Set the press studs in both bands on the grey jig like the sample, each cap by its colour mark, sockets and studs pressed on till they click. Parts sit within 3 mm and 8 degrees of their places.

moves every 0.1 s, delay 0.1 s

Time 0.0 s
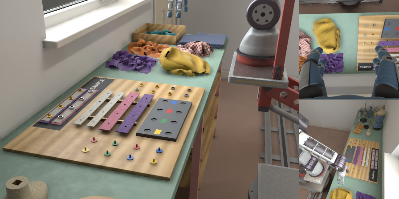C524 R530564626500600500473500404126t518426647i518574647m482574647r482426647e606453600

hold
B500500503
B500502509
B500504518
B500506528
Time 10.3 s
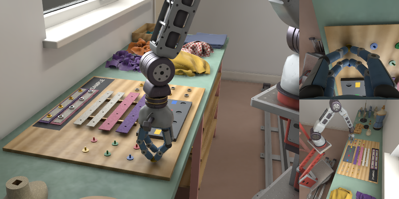C524 R505631462500600502404500528004t518491647i518511647m482507646r482493646e547485475

R497482520504500499500
R496489532504501499500
R495496542504500499500
R494499547503500499500
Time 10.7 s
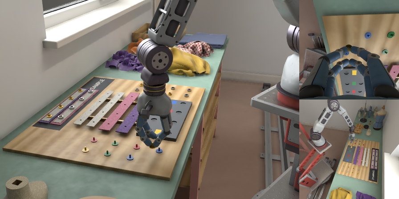C524 R503626473502600507404500528004t518491647i518511647m482507646r482493646e548482482

R494500546503500499500
R494500545504500499500
R495500542504500499500
R496503535504500499500
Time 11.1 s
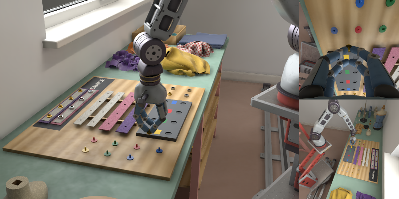C524 R501626495503599512404500528004t518491647i518511647m482507646r482493646e546482492

R497506526504500499500
R498508515504500499500
R498508506504500499500
R499505501
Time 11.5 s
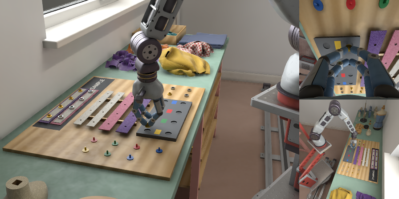C524 R500628503505598517404500528004t518491647i518511647m482507646r482493646e543485495

hold
hold
hold
R500503500
R500506500
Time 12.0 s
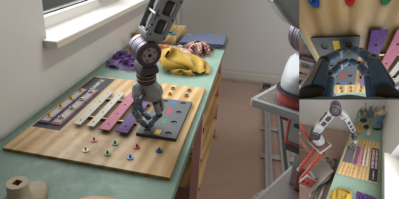C524 R500630503505598518404500528004t518491647i518511647m482507646r482493646e542486494

R500506500
R500504500
R499502498
R499501497
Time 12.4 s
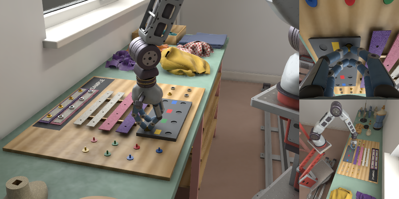C524 R499632503505598518404500528004t518491647i518511647m482507646r482493646e541487494

Rt500502499i500495498m500500499r500500499
R500501500t500497500i500501499m500505500r500495500
R500501500t500494500i500504499m500508500r500492500
Rt500494500i500505499m500508501r500492501
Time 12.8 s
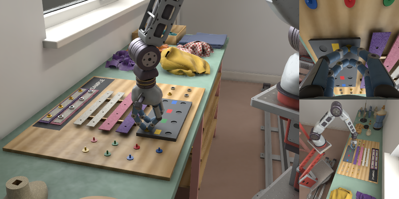C524 R499632503505598518404500528007t518488647i518511647m482510646r482490646e541487494

hold
hold
R500497500
R499493500
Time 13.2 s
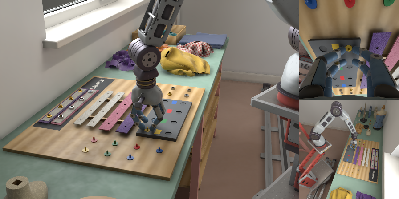C524 R499632503505598518404500528015t518484647i518515646m482515647r482485647e541487494

R496491498499500501500
R492491495497500501500
R483493490496500501500
R472497485497500501500
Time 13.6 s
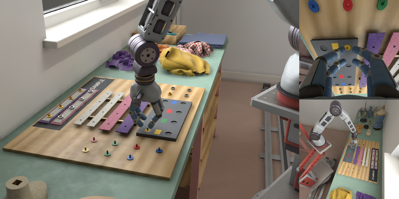C524 R497628501504599516404500528015t518484647i518515646m482515647r482485647e543486494

R463500479497500501500
R456500475496500501500
R453500473496500501500
R453500474497500501500
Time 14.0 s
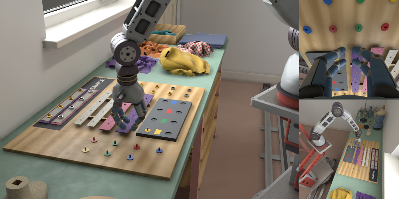C524 R480628491503599510404500528015t518484647i518515646m482515647r482485647e536493490

R455500474497500501500
R457501476496500502500
R464502480496500502500
R472503484496500501500
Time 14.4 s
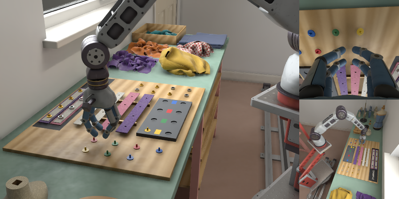C524 R460628480502600505404500528015t518484647i518515646m482515647r482485647e529504486

R483506490496500501500
R492508496497500502500
hold
R499501500499500501500
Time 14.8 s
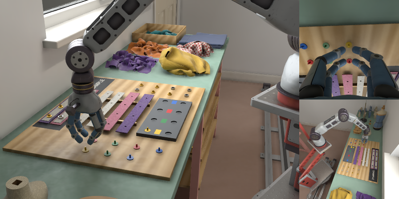C524 R454630476500600501404500528015t518484647i518515646m482515647r482485647e527508486

hold
hold
R502507500
R502513499
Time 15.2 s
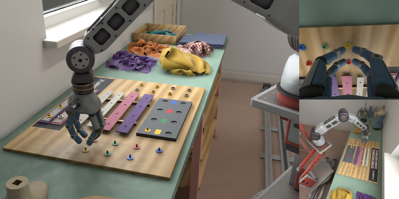C524 R454631476499600500404499528015t518484647i518515646m482515647r482485647e527509486

R501512499
R501507500t500502500i500499500m500498500r500502500
R501504500t500505500i500496500m500495500r500505500
R500503500t500505500
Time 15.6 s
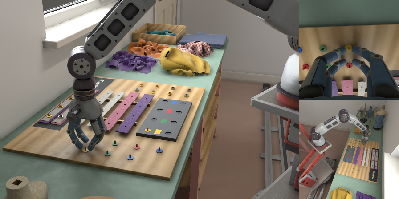C524 R454635476499600500404499528014t518485647i518515646m482515647r482485647e526511486

Rt500505500i500496500m500495500r500505500
Rt500505500i500496500m500494500r500506500
Rt500505500i500496500
Rt500501500i500499500
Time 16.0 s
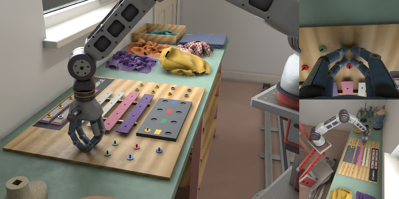C524 R454635476499600500404499528004t518492647i518512647m482508647r482492647e525511486

Rt500503498i500494497m500496497r500504497
hold
Rt500505498i500493497m500495497r500505497
Ri500493498m500495499r500505499
R500500500
R500497500
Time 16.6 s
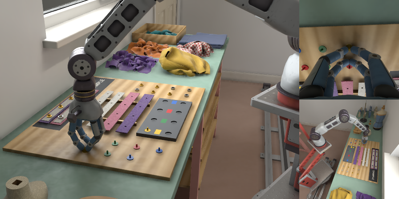C524 R454635476499600500404499528004t518492647i518512647m482506646r482494646e525511486

R500493500
R500488500501500499500
R502485500502500499500
R511483503503500499500
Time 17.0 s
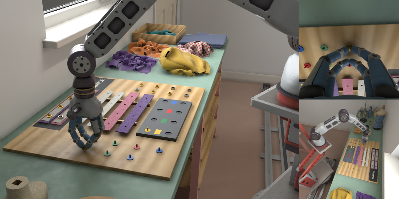C524 R455631476500600501404500528004t518492647i518512647m482506647r482494647e527508485

R522483507503500499500
R533488512503500499500
R542496515503500499500
R546499516503500499500
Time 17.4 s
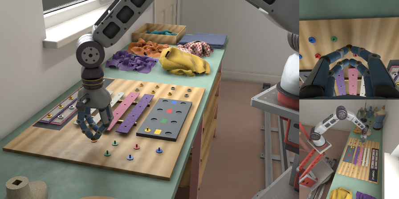C524 R468626481501600506404500528004t518492647i518512647m482506647r482494647e534497487

R547500516503500499500
R547500517503500499500
R547500517502500499500
R547500516502500498500
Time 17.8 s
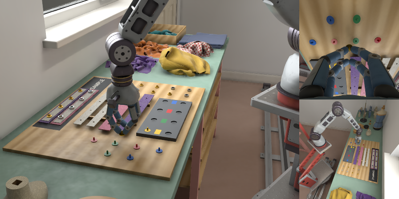C524 R486626487502600510404499528004t518492647i518512647m482506647r482494647e542487489

R546500516503500498500
R545500516503500499500
R542500515503500499500
R535503512503500498500
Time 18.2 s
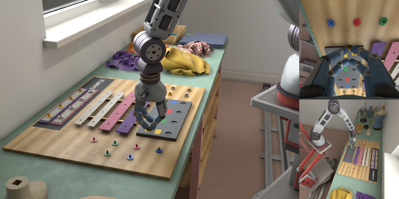C524 R509626495503599514404499528004t518492647i518512647m482506647r482494647e549480491

R527506509503500498500
R516507505503500499500
R506508502
R501506500501500499500
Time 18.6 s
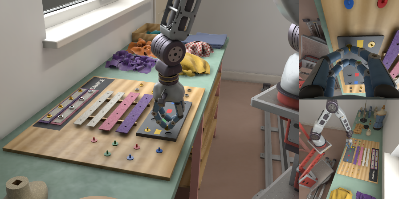C524 R516629498505598518404500528004t518492647i518512647m482506647r482494647e549480491

R500502500
R500500500501500500500
hold
hold
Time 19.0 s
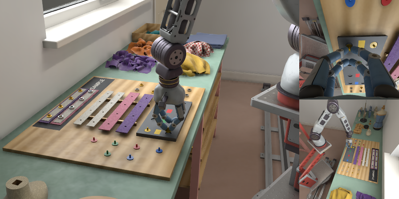C524 R517629498505598519404500528004t518492647i518512647m482506647r482494647e548480491

R500503500
R501505500
R501505500
R500504500
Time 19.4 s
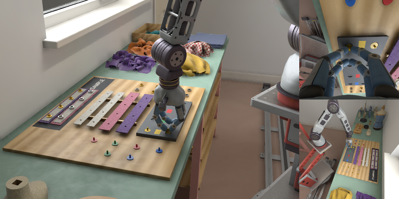C524 R517631498505598519404500528004t518492647i518512647m482506647r482494647e547481490

R499503499
R499501497
Rt500502499i500495498m500499499r500501499
R500501500t500496500i500500499m500505500r500495500
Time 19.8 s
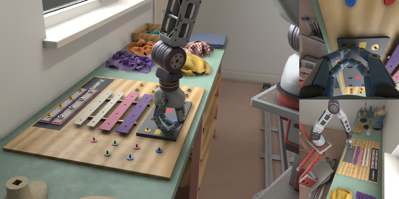C524 R516632497505598519404500528003t518492647i518511647m482506647r482494647e547482490

Rt500493500i500504500m500509500r500491500
Rt500492500i500505500
Rt500495500i500505500
Rt500498500i500502500
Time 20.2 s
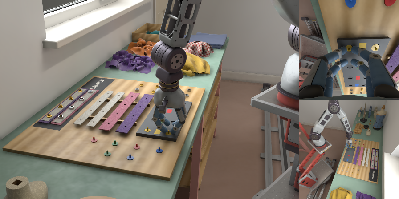C524 R517632498505598519404500528013t518485647i518514647m482514647r482486647e546482490

hold
R500497500
R500493500
R497491499498500501500
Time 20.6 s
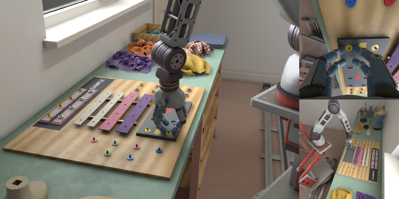C524 R517631498505598519404500528016t518484647i518516647m482515647r482485647e547481490

R492491498497500501500
R484494496497500501500
R475497493496500501500
R466499490496500501500
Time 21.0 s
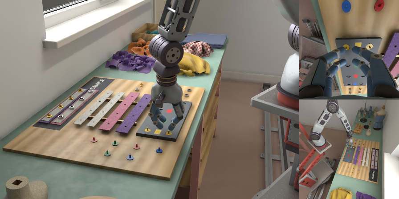C524 R510628496504599514404500528016t518484647i518516647m482515647r482485647e548481491

R460500489497500501500
R457500488497500501500
R457500487496500501500
R458500487496500501500
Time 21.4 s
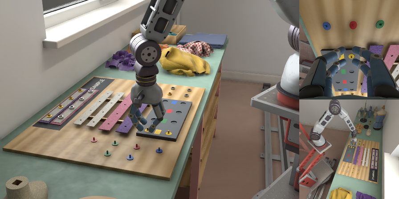C524 R492628490503600508404500528016t518484647i518516647m482515647r482485647e542487490

R460500489497500501500
R467502491497500502500
R475504493496500502500
R485506496496500502500
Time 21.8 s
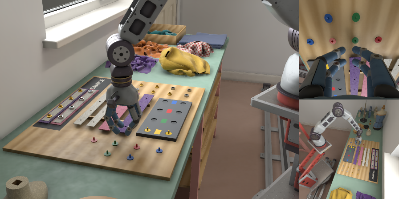C524 R478628486501600504404500528016t518484647i518516647m482515647r482485647e536493490

R493507499497500501500
R498504500498500501500
hold
hold
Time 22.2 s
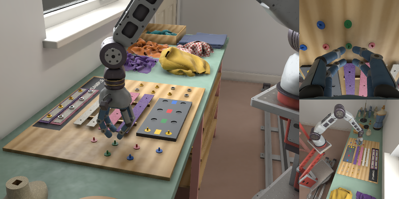C524 R475630485500600500404500528016t518484647i518516647m482515647r482485647e535495491

hold
R501507500
R501513501
R500513501
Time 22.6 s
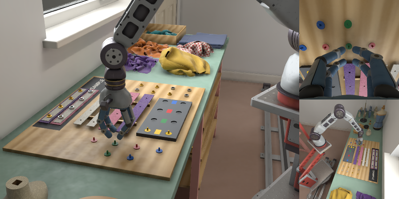C524 R475632485500600500404500528016t518484647i518516647m482515647r482485647e534496491

R500507500t500502500i500498500m500498500r500502500
R500504500t500505500i500495500m500495500r500505500
R500502500t500505500i500495500
Rt500505500i500495500m500495500r500505500
